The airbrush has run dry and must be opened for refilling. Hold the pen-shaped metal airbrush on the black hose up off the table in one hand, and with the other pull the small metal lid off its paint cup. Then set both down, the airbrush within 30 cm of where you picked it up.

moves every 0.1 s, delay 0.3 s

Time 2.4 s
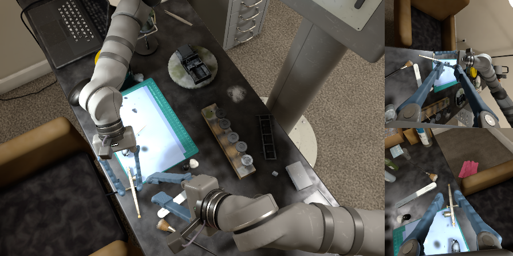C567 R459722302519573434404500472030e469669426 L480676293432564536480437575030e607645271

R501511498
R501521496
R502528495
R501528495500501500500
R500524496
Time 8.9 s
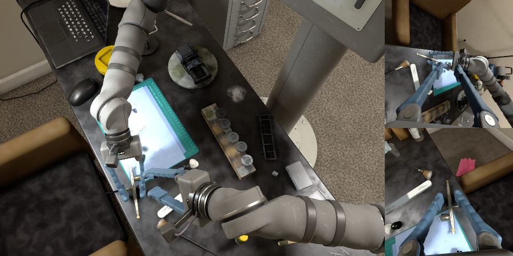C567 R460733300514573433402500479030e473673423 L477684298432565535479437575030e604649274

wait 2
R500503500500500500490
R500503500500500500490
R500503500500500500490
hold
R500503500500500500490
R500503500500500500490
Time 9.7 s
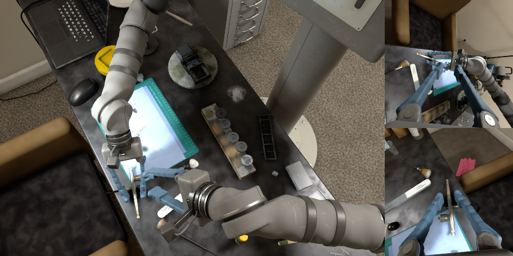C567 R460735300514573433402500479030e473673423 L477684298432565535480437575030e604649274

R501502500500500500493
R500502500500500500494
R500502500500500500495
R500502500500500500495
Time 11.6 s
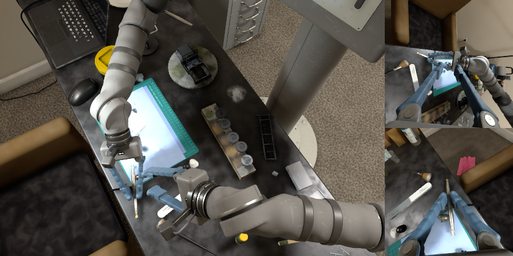C567 R460732300515573433401510489009e473673423 L476685299432565535480437575030e603649274

R501488501503517484500 L498506503
R502488501503517484500 L498506503
R502488502503517484500 L498506503
R502488502503517484500 L498505503
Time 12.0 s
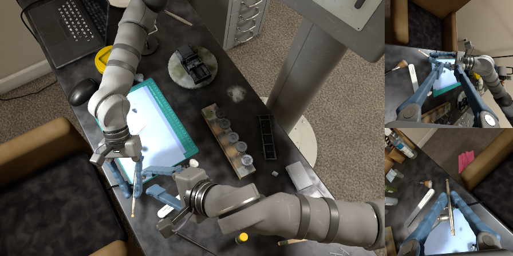C567 R460728300516573433404527507009e472673424 L475687300432565535480437575030e603650275

R502488502503517483500 L498505504
R503489502503517483500 L498505504
R502489503503516484500 L498505503
R502488503503516484500e504506504 L498505503
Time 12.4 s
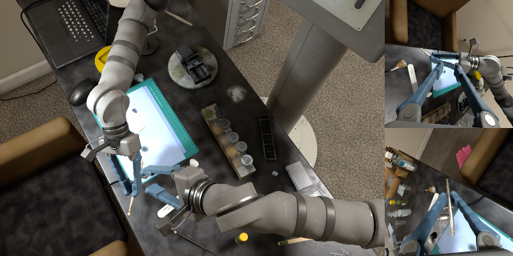C567 R460724301515572432414544527009e473673426 L475689301432565535480437575030e602651275

R502488503503516484500e504506504 L498504503
R503488503503517484500 L498504503
R503489503503517484500 L498504502
R503488503503517484500 L498504502
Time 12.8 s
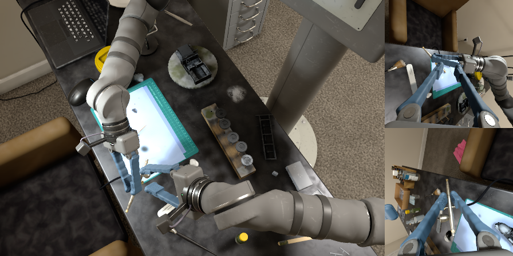C567 R461720302516571431431558544009e473674427 L474690302432565535480437575030e601652276

R503488503503516484500 L498504502
R503489503503516484500 L499503502
R503489503503516484500 L499503502
R504489504503517484500 L499503502
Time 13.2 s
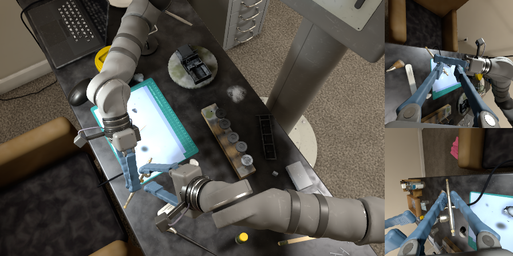C567 R462716303516570431453567558009e474676428 L473692303432565535480437575030e601653277

R504488503502516485500 L499503502
R503492503502511489500
L500501501
hold
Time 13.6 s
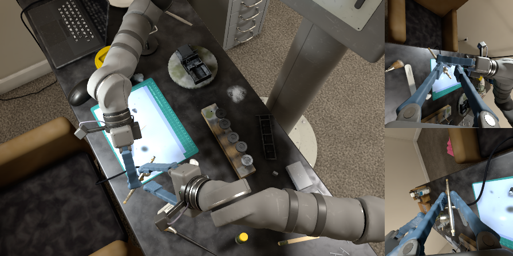C567 R463712304515570430479572566009e475678429 L473693304432565535480437575030e600654277

hold
hold
hold
hold
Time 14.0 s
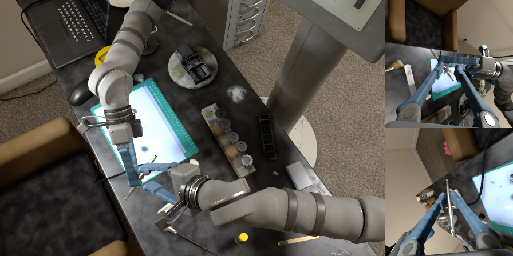C567 R464710304515569430492572569009e476678430 L473693304432565535479437575030e600654277

L496507505501498501500
L493515510502497501500
R500500500500501499500 L491518513502496501500
L492515510502496501500
L496509506
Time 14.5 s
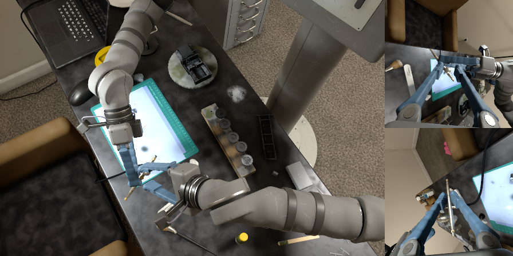C567 R464710304515569430492572569009e476678430 L472694304432564535479437575030e600654277

R500499500500500500500 L498505503
hold
hold
hold
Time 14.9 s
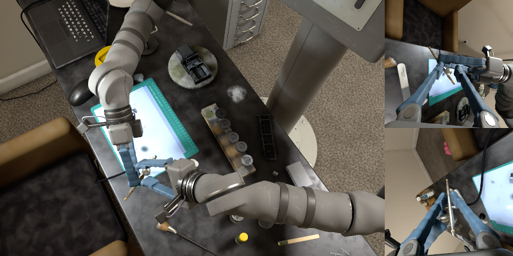C567 R464710304515569429493572569009e476678430 L470699308430563534477435572030e599658280

L500500500500500500482
hold
hold
hold
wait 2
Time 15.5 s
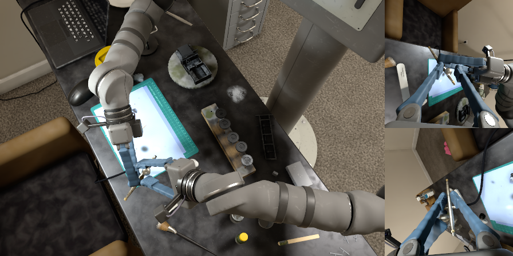C567 R464710304515569429492572569009e476678430 L470699308430563534477435572030e599659280

hold
hold
L500500500500500500510
L500500500500500500507
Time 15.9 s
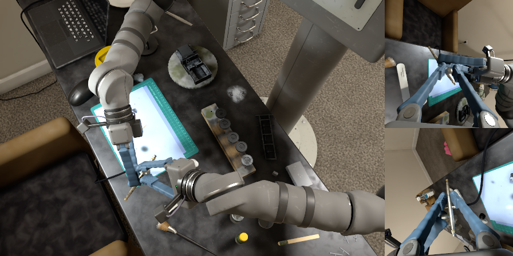C567 R464710304515569429492572569009e476678430 L470699308430563534477435572017e599659280

hold
hold
hold
hold
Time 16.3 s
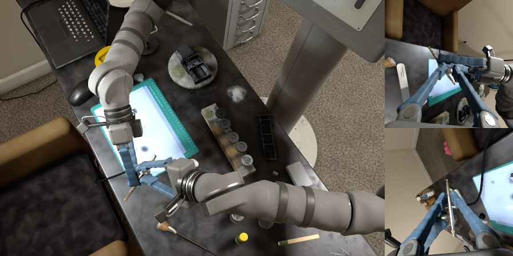C567 R464710304515569429492572569009e476678430 L470699308430563534477435572017e599659280

L501499500
L501499499
L502499499
R500500500 L501499499
hold
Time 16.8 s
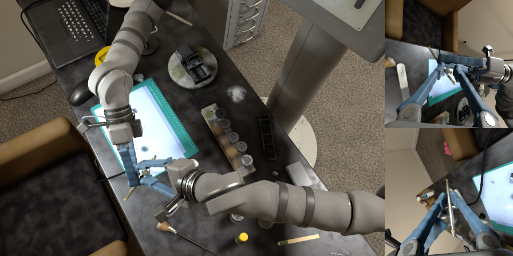C567 R464710304515569429492572569009e476678430 L470699308430563534477435572024e599659280

hold
L500500500500500500488
hold
hold
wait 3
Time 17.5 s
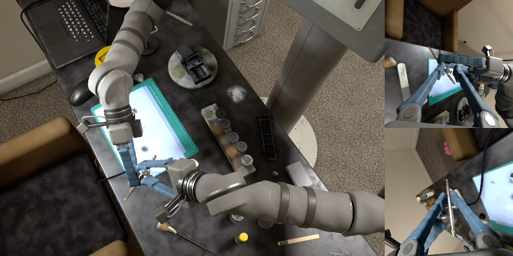C567 R464710304515569429492572569009e476678430 L470699308430563534477435572024e599658280

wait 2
L500498498
L500495496
L500491492
L500488489
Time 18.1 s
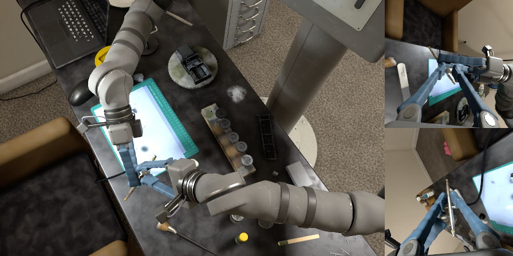C567 R464710304515569429492572569009e476678430 L470699308430563534477435572018e599658280

L501486488
L501485487
L501488489
hold
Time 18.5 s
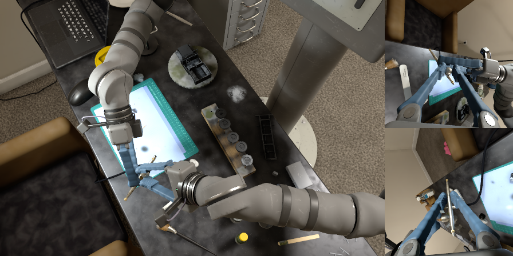C567 R464710304515569429492572569009e476678430 L470696305430563534477435572018e599657279

hold
hold
hold
R499503499499494505500 L505501497496498497500
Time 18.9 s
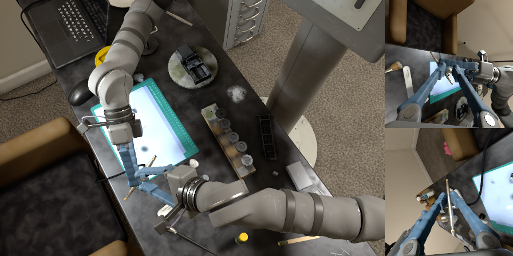C567 R464710304515569429492572569009e476678430 L470693302430563534477435572018e600655278

R498507497498488511500 L511503494492495495500
R497510496497484515500 L515504492489493493500
R496511496497483517500 L517505492489493492500
R496510497497483517500 L517504491489493492500
R496510497497483517500 L517505490489493492500
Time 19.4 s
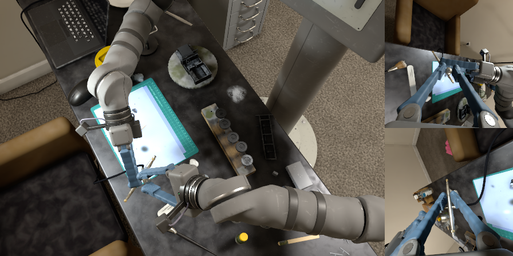C567 R463712304516570430481572567009e475678430 L472693301431567528472440575018e600653277

R497511497497483517500 L517506490488492492500
R497511497497483517500 L517508490488492492500
R497511497497483517500 L518511490488492492500
R497510497497483516500 L518515490488493492500
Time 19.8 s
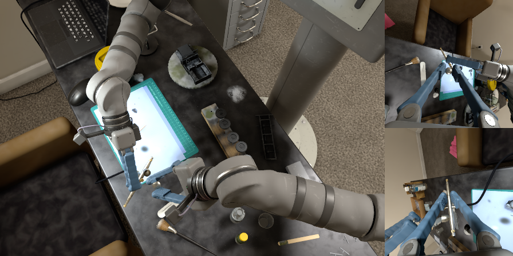C567 R462715303516570431455568558009e474676428 L478695298435575513461453579018e602648274

R498511498497483516500 L519520490489493492500
R498511498497483516500 L519525490489493492500
R498510498497482517500 L520530489488492492500
R498510498497482517500 L520535489488492492500
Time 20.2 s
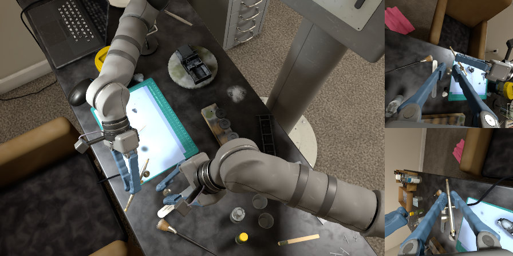C567 R461719301516571431431558544009e473674427 L484699294442581496450468581018e602644273

R499510498497482517500 L520539490488492492500
R499511498497483516500 L520540490489493493500e489501504
R499511499497483516500 L518539491490494493500e486494503
R498510499497483517500 L515537492492495495500e483489503
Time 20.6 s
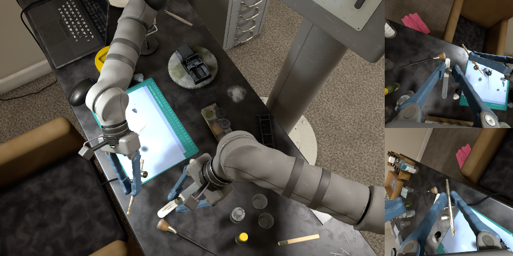C567 R461723301516572432414543526009e472673426 L491709291450585480441484579018e601644273

R499510499497483517500 L511535494494496496500e483491504
R499511499497483517500 L507532497e485496505
R500511499497483517500 L504528498498498498500e490503505
R500513500497483516500 L501524499e494508505
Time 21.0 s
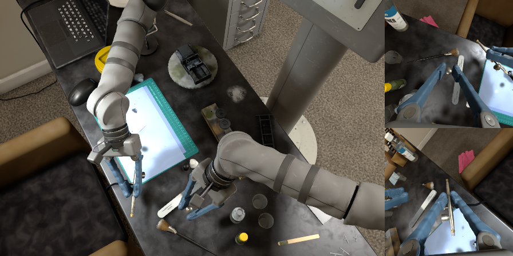C567 R460726300515573433403526506009e472672425 L497723288458585467435497576018e597643275

R499515500498486513500 L500519500e497510504
R500517500499490509500 L500515500e499508503
R500513500499495505500 L500509501
hold
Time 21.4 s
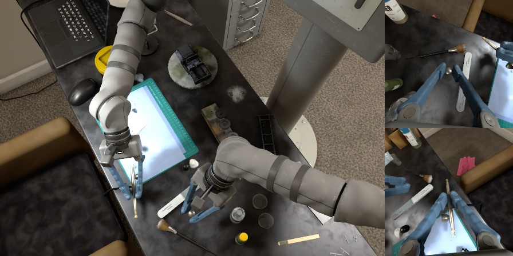C567 R460730300514573433401508488009e472672424 L498731287461585464433500574018e593643276

hold
hold
hold
hold
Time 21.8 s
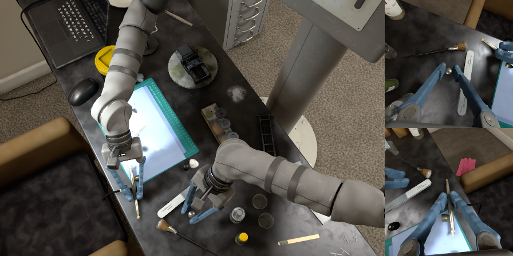C567 R460734300515573434402500479009e473673423 L498735287461585464433500574018e592646277

hold
hold
hold
hold
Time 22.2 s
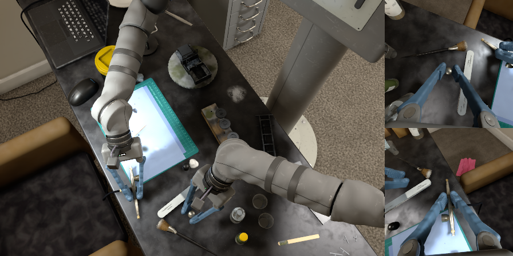C567 R460734300514573434402500479009e473673423 L498735287461585464433500574018e592646277

hold
hold
hold
R500500500500500500519 L500500500500500500512
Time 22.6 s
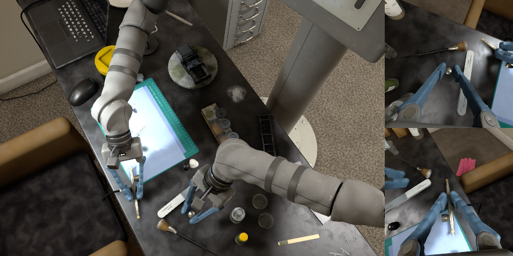C567 R460734300514573434402500479009e473673423 L498735287461585464433500574018e592646277

hold
hold
hold
hold
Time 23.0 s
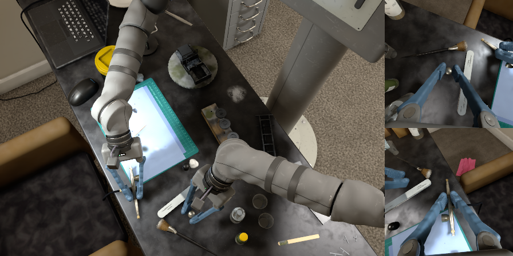C567 R460735300514573434402500479009e473673423 L498735287461585464433500574018e592646277

hold
hold
hold
R500488500 L500488500
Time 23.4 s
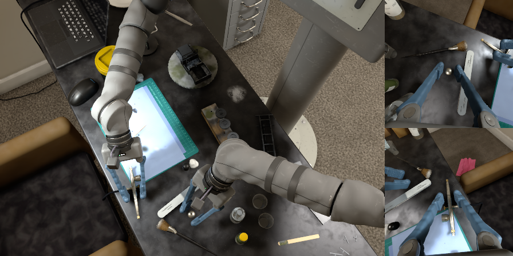C567 R460734300514573434402500479028e473673423 L498735287461585464433500574030e592646277

R501474501 L501474500500500501500
R503460506 L506460503498500503500e507473489
R507454512499500500500 L512453506497500504500e504455487
R511451518 L518451510494500506500e492427491
R514453522498500499500 L521452513493501507500e476400503
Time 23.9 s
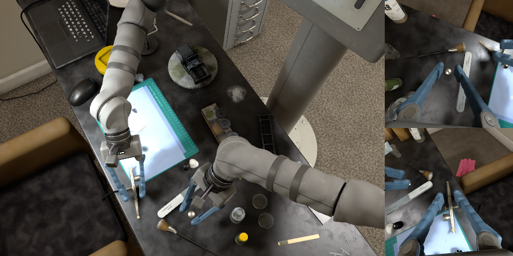C567 R460729300514573433402500479028e472672424 L498730287460584464433500574030e593644276

R514457523498499499500 L523458512493500507500e462386521
R512465520498499499500 L522465508494500506500e452385542
R509477513 L517477502496499503500e461416541
R505489506 Le477453528
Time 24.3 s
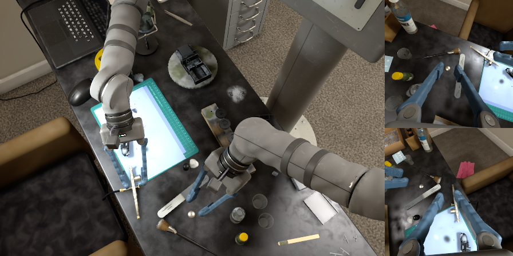C567 R464713306514572432402499480028e467666432 L503713291453578459434499575030e591623273

hold
hold
L500500500500499499500
hold
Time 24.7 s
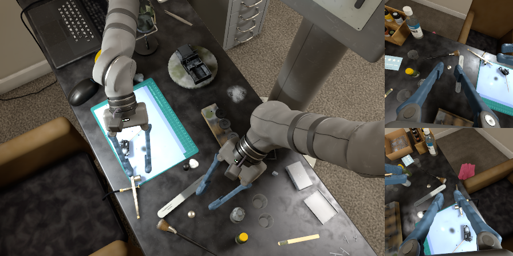C567 R467706310515571431402500479028e464664438 L509706292449574456434499575030e579593284

hold
hold
hold
hold
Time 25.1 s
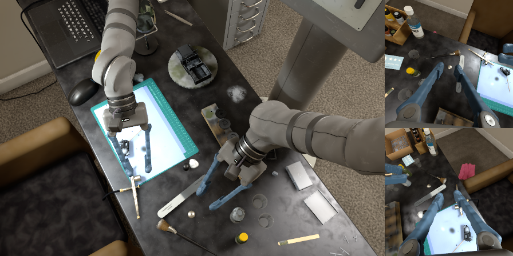C567 R466706311515571431402500479028e464663438 L509706292450574455433500574030e578592285

hold
hold
hold
hold
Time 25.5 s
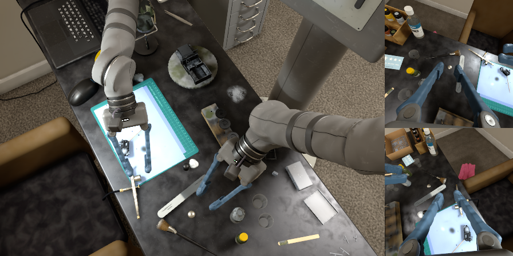C567 R466706311515571431402500479028e464663438 L509706292450574455433500574030e578592286

hold
hold
hold
hold
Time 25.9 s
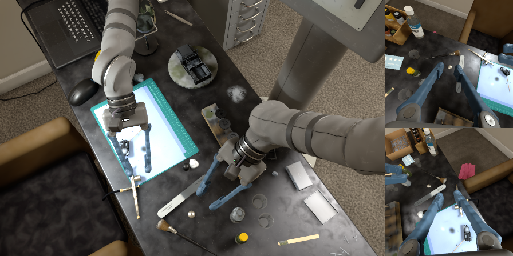C567 R466706311515571431402500479028e464663438 L509706292450574455433500574030e578592286

done
